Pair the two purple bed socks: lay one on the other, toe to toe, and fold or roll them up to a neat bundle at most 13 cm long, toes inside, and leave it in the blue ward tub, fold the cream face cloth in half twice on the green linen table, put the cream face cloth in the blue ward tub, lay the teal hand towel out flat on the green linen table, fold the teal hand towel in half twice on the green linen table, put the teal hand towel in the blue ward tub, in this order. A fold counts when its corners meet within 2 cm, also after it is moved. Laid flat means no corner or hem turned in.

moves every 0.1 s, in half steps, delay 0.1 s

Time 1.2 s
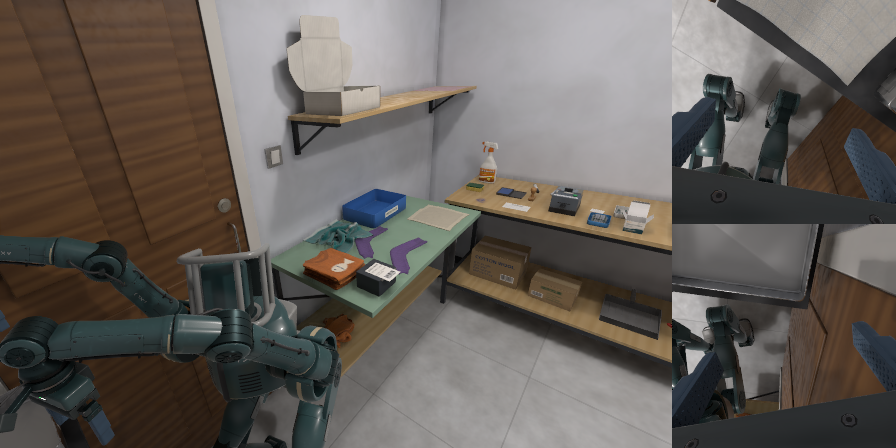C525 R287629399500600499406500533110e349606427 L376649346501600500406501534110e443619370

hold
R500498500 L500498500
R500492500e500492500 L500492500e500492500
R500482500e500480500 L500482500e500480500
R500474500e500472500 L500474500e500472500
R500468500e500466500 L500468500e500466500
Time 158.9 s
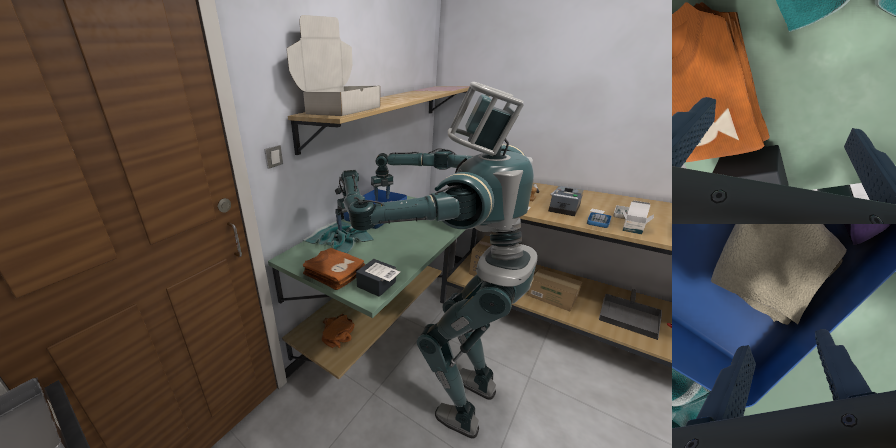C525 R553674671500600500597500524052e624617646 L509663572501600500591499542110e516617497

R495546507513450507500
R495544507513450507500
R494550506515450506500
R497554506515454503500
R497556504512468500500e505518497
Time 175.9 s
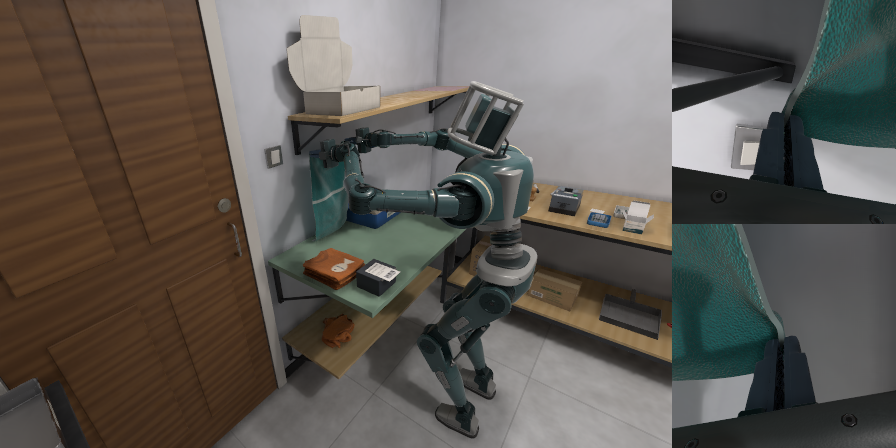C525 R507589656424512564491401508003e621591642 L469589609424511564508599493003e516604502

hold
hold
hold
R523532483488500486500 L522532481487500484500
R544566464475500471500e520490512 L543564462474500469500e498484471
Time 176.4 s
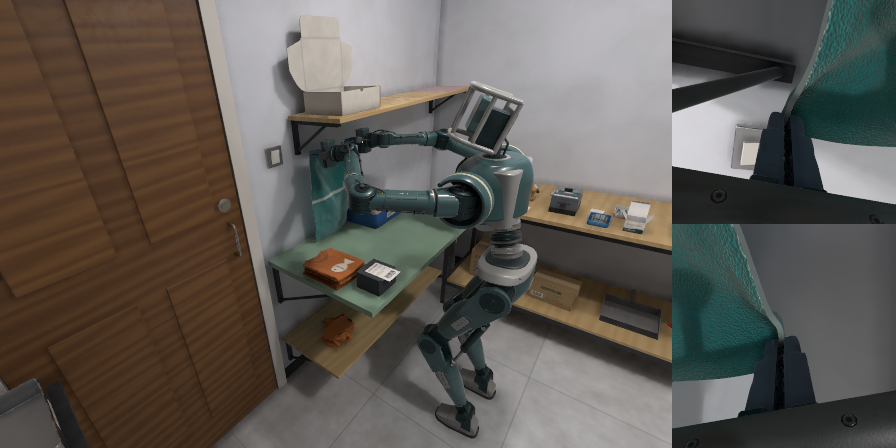C525 R507589656424512564491401508003e621591642 L469589610424511564508599493003e516604502

R554576457469500465500 L554574454468500463500
R554578454467500461500 L556578453467500461500
R553580455466500459500 L554578454466500459500
R553578452466502459500 L555576451466500459500
R557574450467502461500 L560574451466500459500
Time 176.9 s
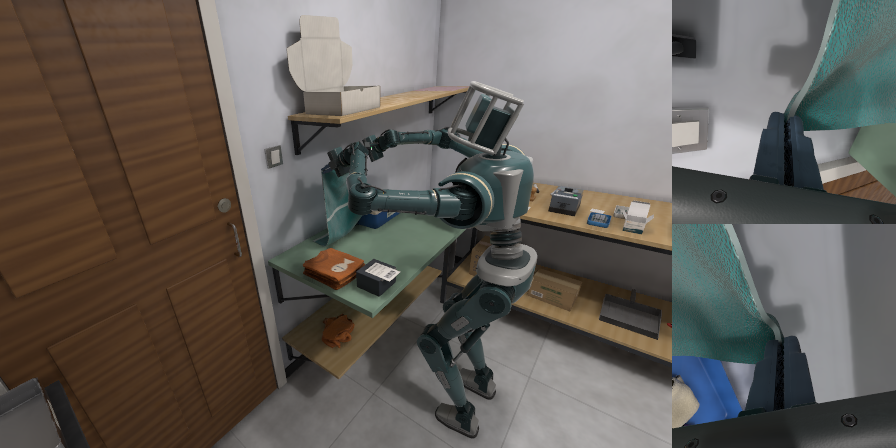C525 R521609645434552555460414533003e625591645 L483609598434552555539586467003e516601495

R560572451467500461500 L560572448466498459500
R560572451467500461500e502510503 L559570449467498461500e500498496
R559572449467500461500 L559572449467500461500
R559570449467500461500 L559570449467500461500
R554566454469500465500 L556566453469500465500
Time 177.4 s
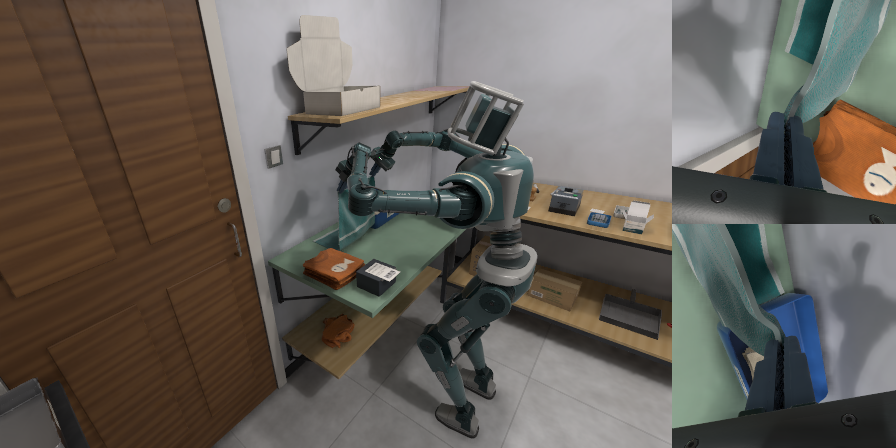C525 R538629631460585534435448554003e626594646 L499628584460585533565552445003e516602493

R533540473481502478500 L535538472481500478500
L513512490
R501500497499500498500
R500500500 L498500501499500498500
L498500501
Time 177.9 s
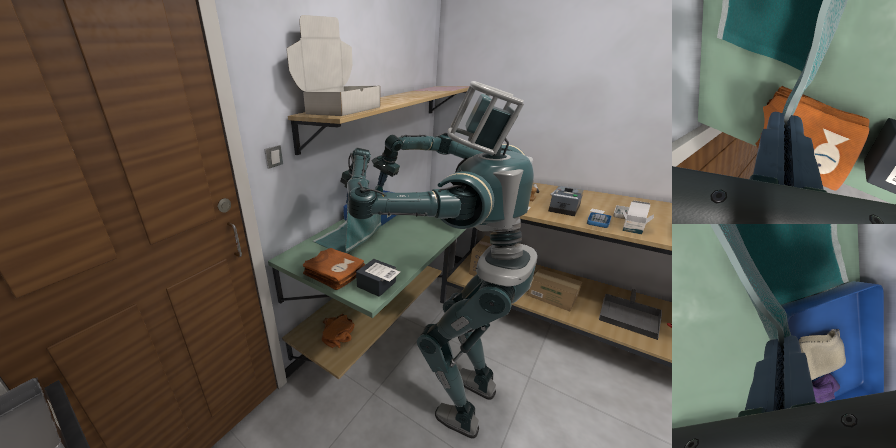C525 R545638624476595521427468561003e625598646 L507638577476595520573532439003e516604493

hold
R500500500499500498500
hold
hold
hold
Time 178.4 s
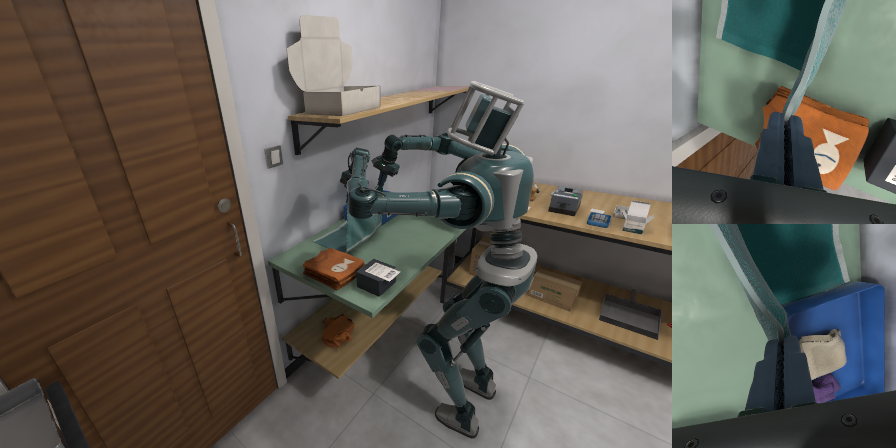C525 R545638624476595521427469561003e625598646 L507638578476595520573531439003e516604494

hold
hold
hold
hold
hold
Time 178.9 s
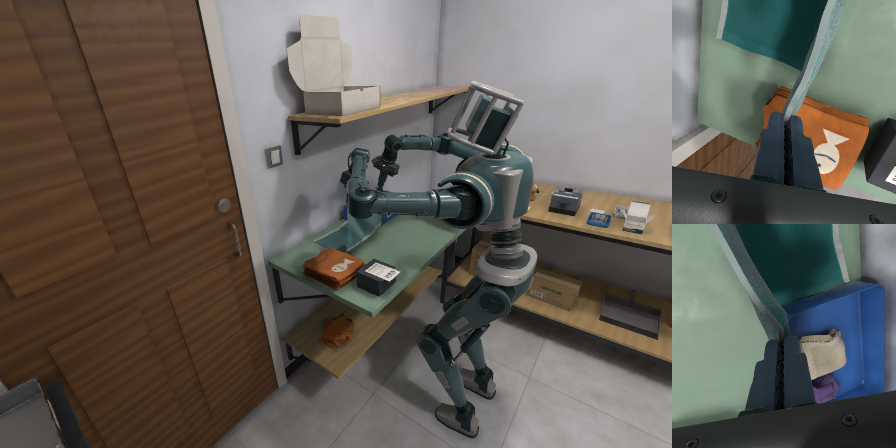C525 R545638624476595521427469561003e625598646 L507638578476595520573531439003e516604494

hold
hold
hold
hold
hold
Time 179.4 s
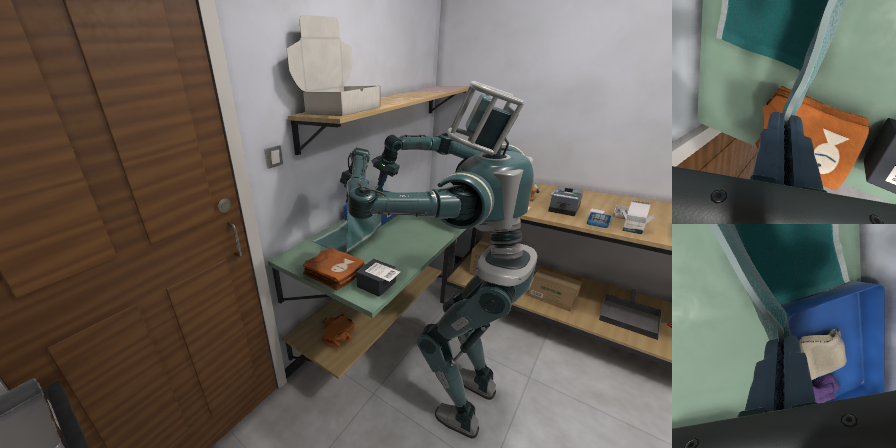C525 R545638624476595521427469561003e625598646 L507638578476595520573531439003e516604494

R525530479496500497500 L524530482498500497500
R548558459493500495500 L549560461494500494500
R557568455492500493500e519530514 L557568455493500492500
R559568454492500490500e518526513 L557568455493500492500
R558570452493500492500 L555570456493500492500
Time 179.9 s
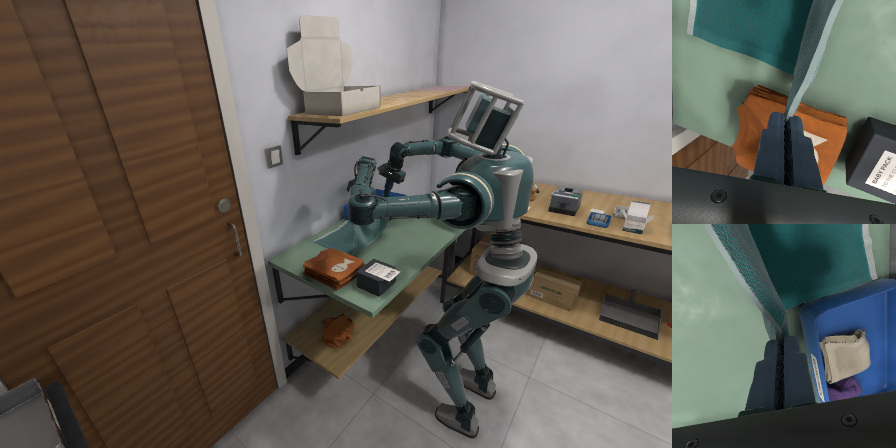C525 R554648618479596517426473562003e628603649 L516648571479596517574527438003e516609488

R556570453494498494500 L554570454494500494500
R555568456494498494500 L555570456497500495500e506524469
R555568456 L554570457498500497500e506520469
R553568455 L554568457
R554568457 L554568457
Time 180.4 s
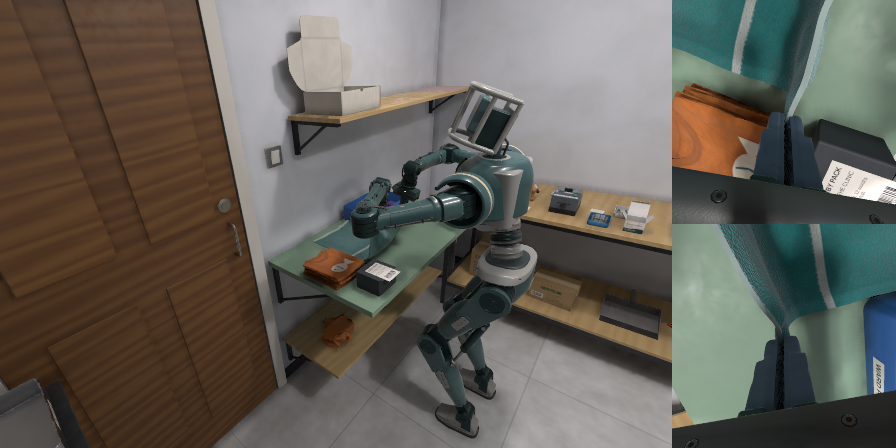C525 R570667605484598513425479563003e632612651 L531667559484598514575522437003e517616479

R554568457 L554568457
R550566458 L551566460500500500500
R548566459501500502500e498538492 L548566462501500502500
R545564461502500503500e496540489 L544564464502500503500
R541558466502500503500e495540487 L541558466504500503500
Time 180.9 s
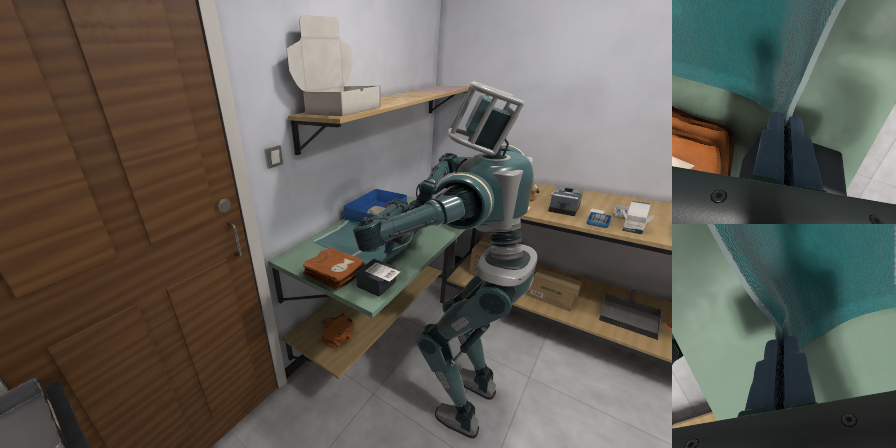C525 R583684595484598513425479563003e632624650 L544684549483598514575522438003e520624473

R536552471502500503500 L536552471504500503500
R531546474502500503500 L531548474503502505500
R526540477504500503500 L527540478503502505500
R516524487 L516524487
R504508495 L504508495
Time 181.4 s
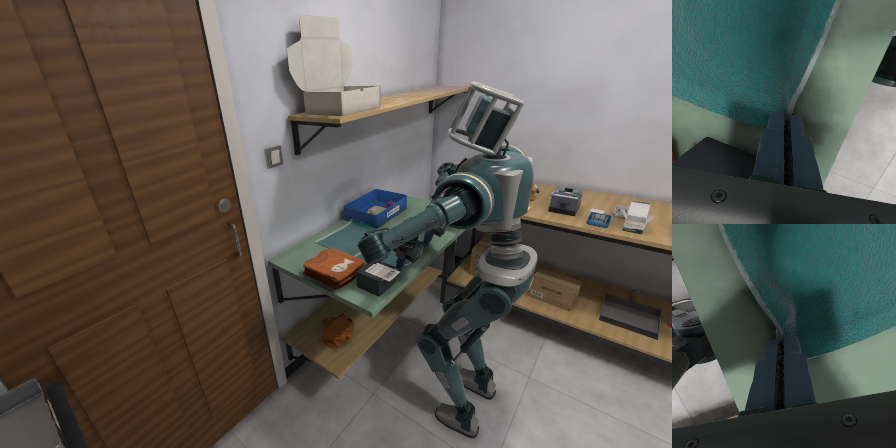C525 R594700586480596517426474562003e631635646 L555700540479596518573528438003e523633470

hold
R500500500500500500500
hold
R500500500501500502533 L500500500500500500533
hold
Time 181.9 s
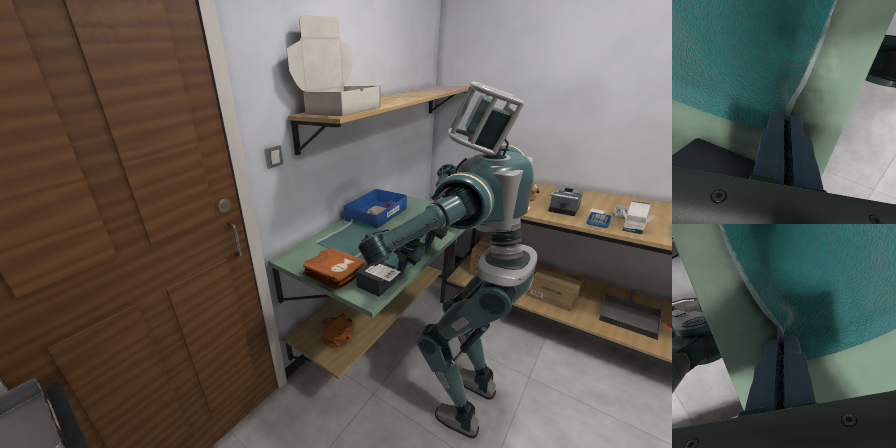C525 R595701585479596517426473562003e631635645 L556701539479596518573528438003e523634470

hold
hold
hold
hold
R502496499499500498500 L502496499499500498500
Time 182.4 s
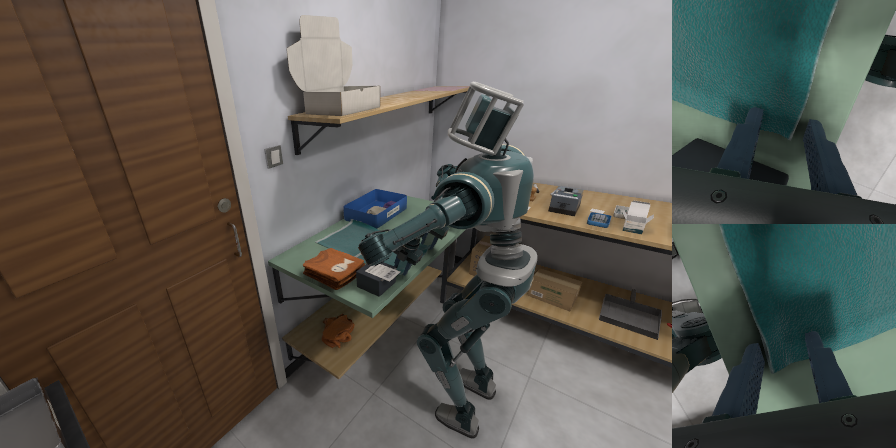C525 R595701585479596518426473562036e631636645 L556702539479596518573528438036e523634470

R510478494494500494500 L510478492489500488500
R518458488490500490500 L513458486481498478500
R512444498488500486500 L502444487481498478500
R503436514487500484500 L489434492485500481500
R496432530487500484500 L472428499491500489500
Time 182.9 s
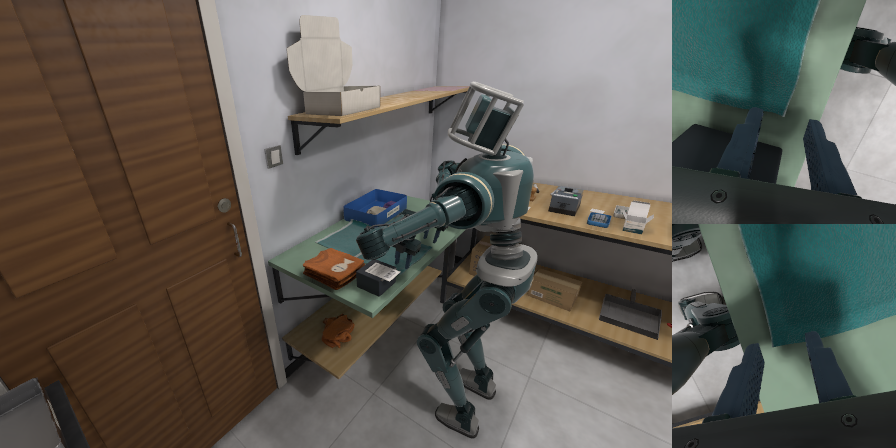C525 R597691584487599510424484563036e632631647 L557691537493600506577510436036e522629470

R491436537490500485500 L464432506
R493460524 L475460505
R496486509
R498500501500500500500 L497500499
R500502500
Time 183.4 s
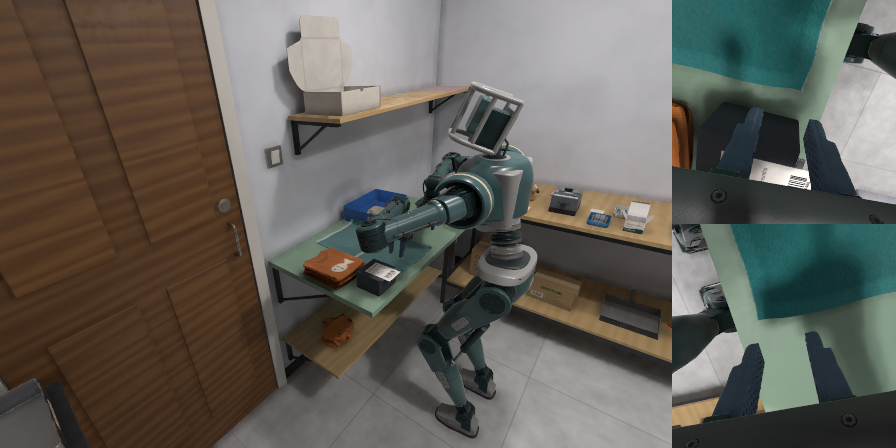C525 R596680590495600504423494564036e637622652 L551680537496600504577506436036e521621467

L496500505500500500464e497492504
L470502533501500502500
L443506562503500505500
L432506575505500504500
L430504576505500504500
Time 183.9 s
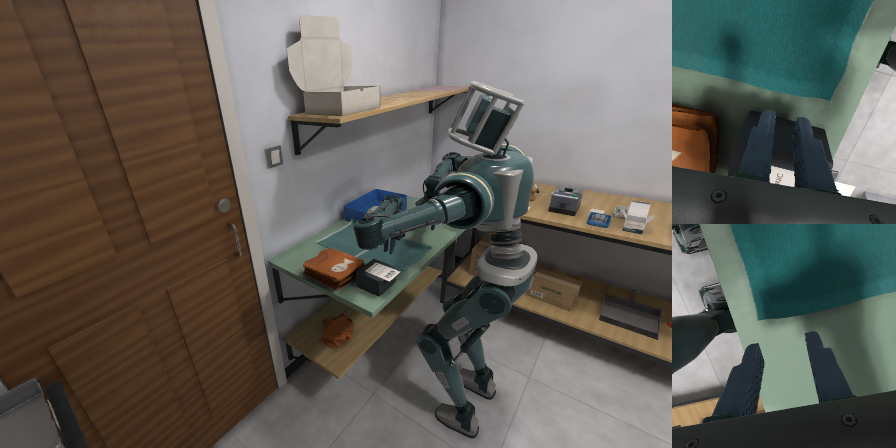C525 R596680590495600504423494564036e637622652 L542681546494600505577508436012e520620472

L430504576506500506500
L430506576506500506500
L432506575505500504500e493498554
L430506576504502507500
L430508576504502507500
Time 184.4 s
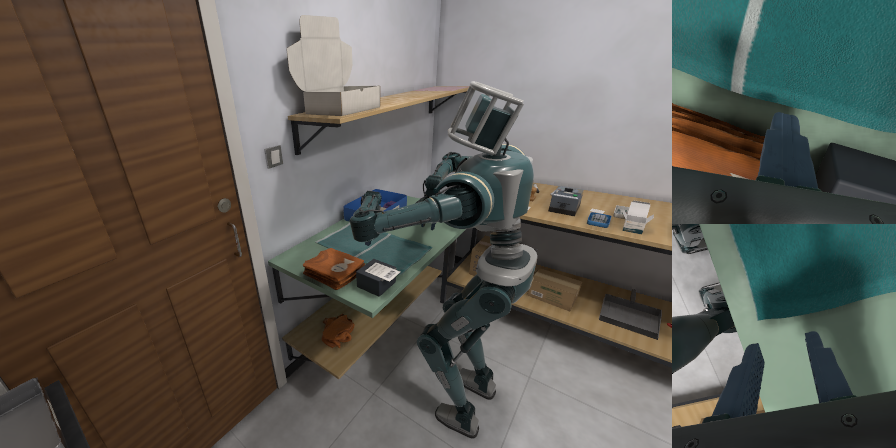C525 R596680590495600504423494564036e637622652 L523682567490599509576514437000e517622486

L432512575506500506500
L429518574507500508500
L430524571508500510500
L431528573510500510500
L432530572510500510500e514510563
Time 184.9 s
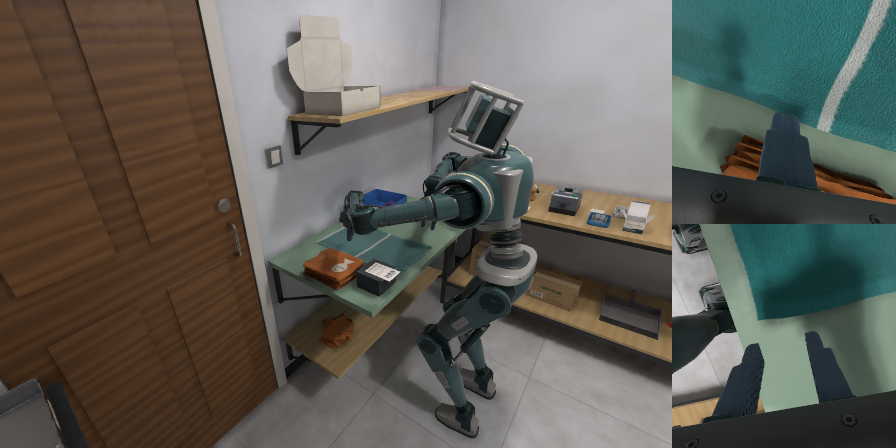C525 R596680590495600504423494564036e637622652 L503687587483598514575522437000e518624503

L432530572509500511500
L434530571509500511500
L443538562508500510500
L452544550506500506500
L472548527505500504500
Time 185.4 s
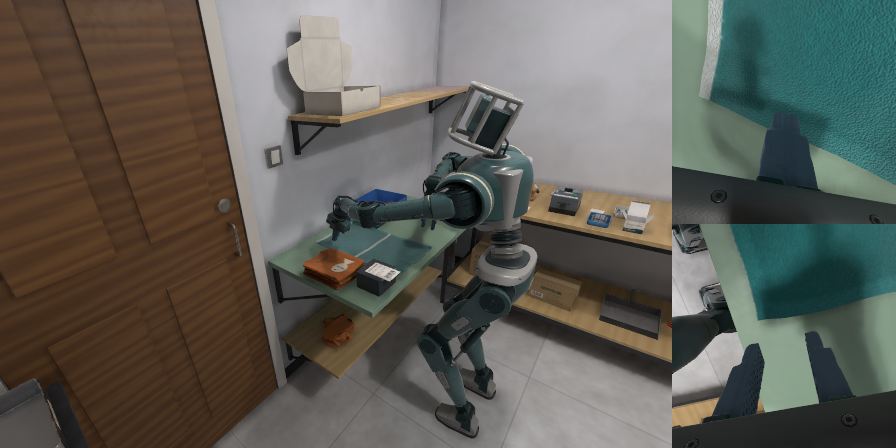C525 R596680590495600504423494564036e637622652 L486696605475595521573532439000e524628523

L491550509
L498532501
hold
hold
hold
L498506497
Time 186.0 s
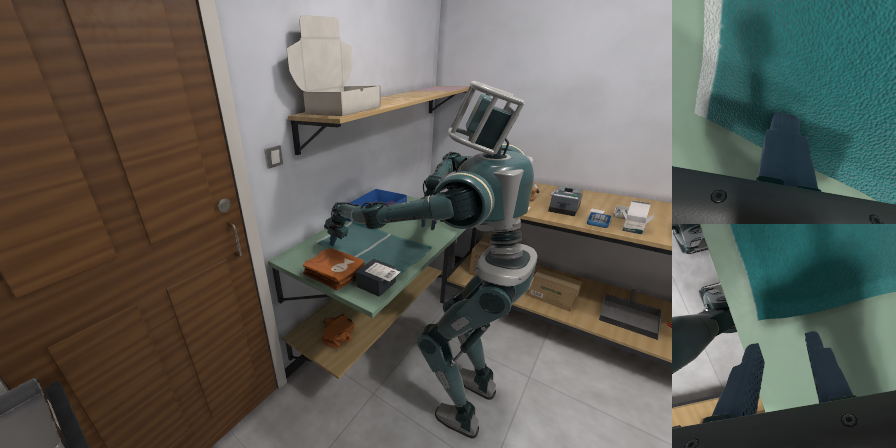C525 R596680590495600504423494564036e637622652 L483703608474594522572534440000e529633530

L495504491
L490502485
L485504481
L488504482
L490504485
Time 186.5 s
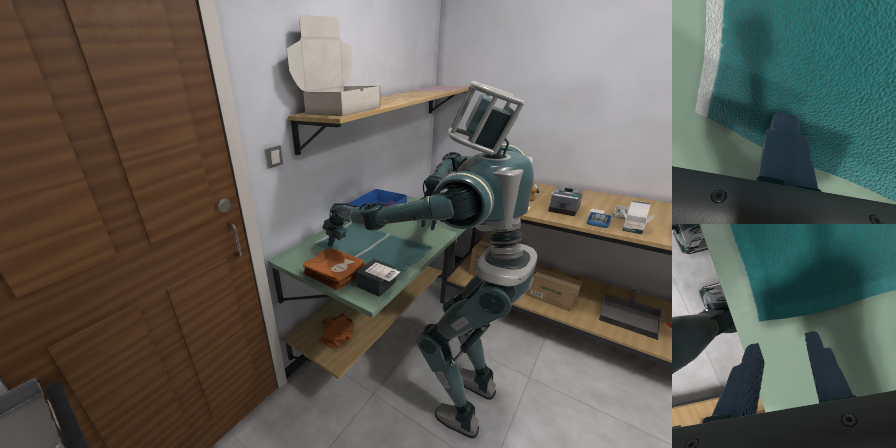C525 R596680590495600504423494564036e637622652 L481703605474594522572534440000e528633528

L491504489
hold
L498504497
hold
hold
L501500497
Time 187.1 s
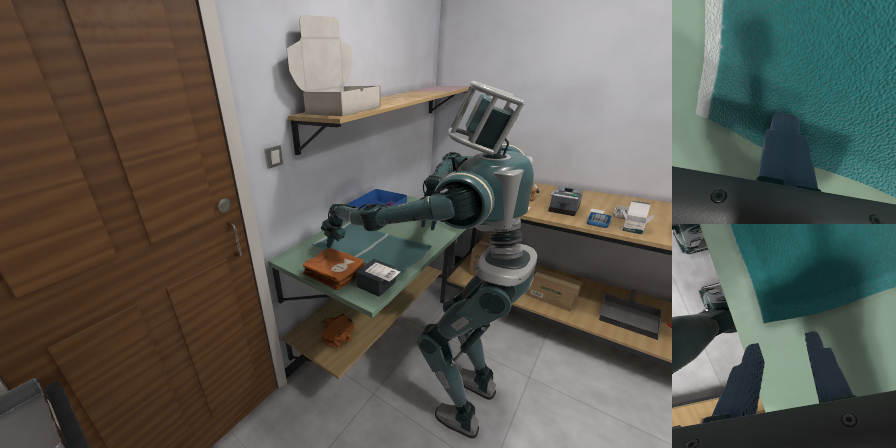C525 R596680590495600504423494564036e637622652 L480703603474594522572534440000e527633526

L502476495497500499500
L507446492496500497500
L516426487493500492500
L525420479488500486500
L529418475482500480500
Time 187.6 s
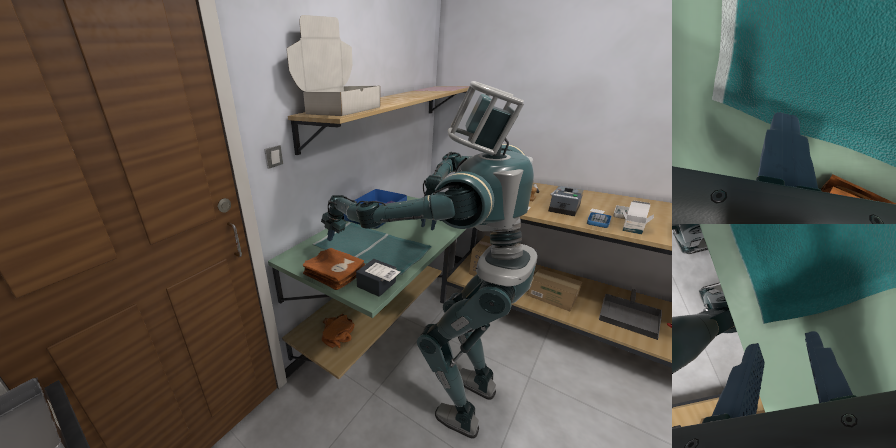C525 R596680590495600504423494564036e637622652 L482691601478596518573529439000e524628523

L531422474481500478500
L520452482488500486500
L508482493
L502500499499500498500
hold
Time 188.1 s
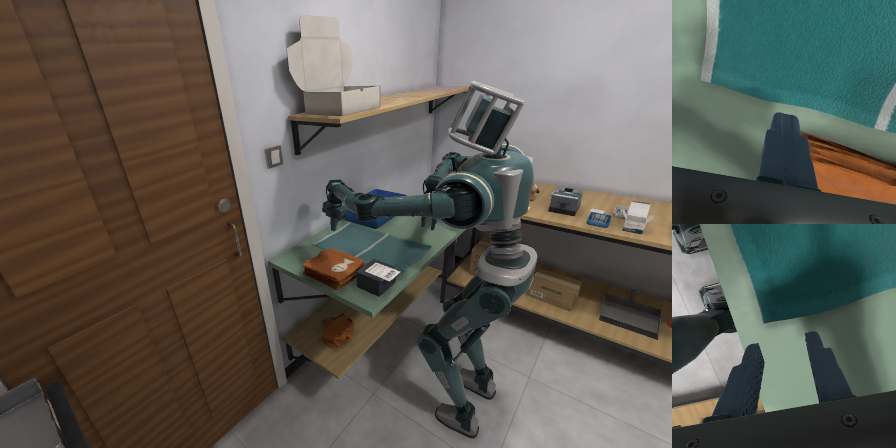C525 R596680590495600504423494564036e637622652 L487678596489599508576514436000e522621522

hold
hold
L534506470499500498536e482498455
L567510440
L581510423498500497500
L584510424
